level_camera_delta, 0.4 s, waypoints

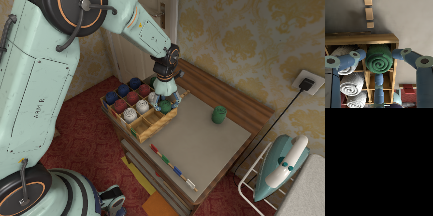R 3 586 512, 0 100 0, 21 0 -98, 55, tips 0 -36 146, 31 17 147, -30 18 146. Base. Camera 684, -1 77 64, 100 1 0

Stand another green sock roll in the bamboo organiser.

R500491500500500500506t500497500i503502500m496502500 B500500500
